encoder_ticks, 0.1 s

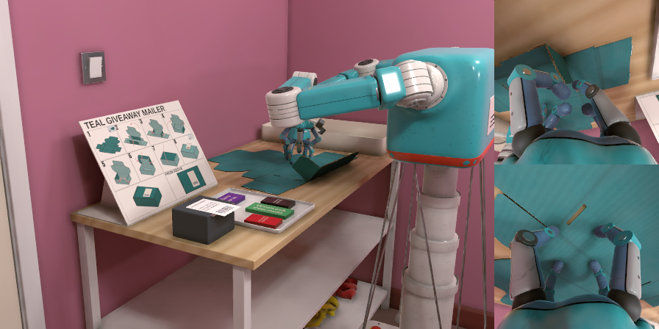R joints 80 28 -88 68 89 -71 -28, 529 -108 15, 0 1 -100, 11 99 1, 70, tips 0 -42 123, 42 0 123, 0 41 123, -42 0 123. L joints 68 44 -62 113 77 -94 10, 411 132 119, 7 -4 -100, -35 94 -6, 6, tips 0 0 123, 20 0 91, 0 -19 91, -20 0 91. Torso joints 437. Base. Camera -304 1642 535, 50 -82 -27, -86 -52 0
2957,2362,1051,2816,3066,1240,1727,70,0,-42,123,42,0,123,0,41,123,-42,0,123,2827,2545,1345,3331,2920,983,2161,6,0,0,123,20,0,91,0,-19,91,-20,0,91,437,0,0,2048

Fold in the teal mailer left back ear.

2944,2353,1044,2804,3059,1253,1721,69,0,-42,123,41,0,124,0,41,123,-43,0,124,2816,2545,1358,3298,2905,1000,2212,6,0,0,123,20,0,91,0,-19,92,-20,0,91,437,0,0,2048
